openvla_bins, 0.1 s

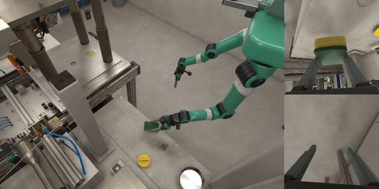R 311 -103 1548, 0 59 81, -48 71 -52, 80. L 61 211 1141, -73 34 59, -10 80 -59, 53. Base. Camera 1946, 0 -59 -81

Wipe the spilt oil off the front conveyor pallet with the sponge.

128 128 128 128 128 128 255 140 132 121 129 119 117 164 128 128 128
